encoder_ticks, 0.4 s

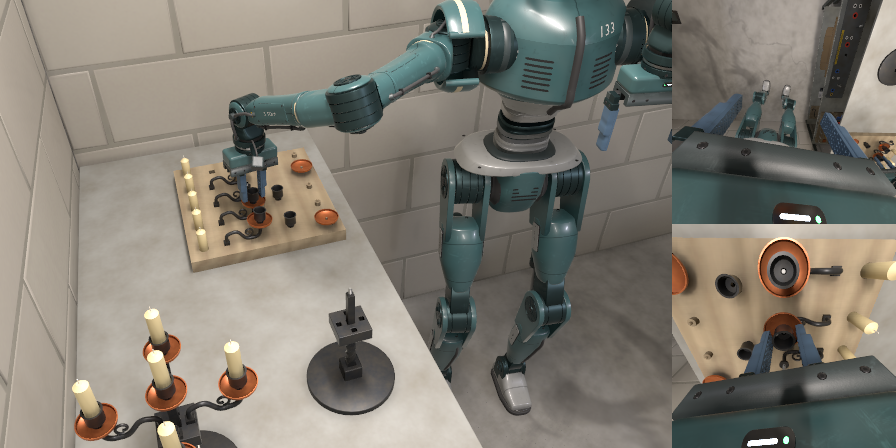R joints 93 41 109 99 94 68 -165, 74 -653 959, 1 -5 -100, 42 -91 5, 33. L joints 117 13 -89 85 -64 99 -105, 417 -4 1257, 0 0 -100, 0 -100 0, 110. Torso joints 495. Base. Camera 1214 -563 1780, -77 7 -63, 10 99 -2
3105,2512,3288,3175,3117,2816,165,33,3380,2191,1039,3018,1319,3173,855,110,495,0,0,2048

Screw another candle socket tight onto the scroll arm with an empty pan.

3106,2512,3288,3176,3116,2815,190,0,3380,2191,1039,3017,1319,3173,855,110,495,0,0,2048
